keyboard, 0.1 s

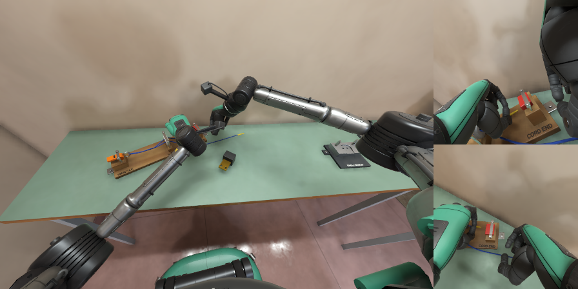R -6 398 405, -29 91 -30, -19 25 95, 5, tips 18 33 106, 18 61 108, 6 43 74, -10 40 66, -21 40 59. L -120 413 421, -14 90 42, 48 43 -76, 0, tips 18 -39 106, 19 -50 107, 7 -45 63, -10 -43 56, -22 -42 51. Base. Head -11 40. Camera 459, 2 76 65, 100 -3 0

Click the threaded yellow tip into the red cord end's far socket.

-
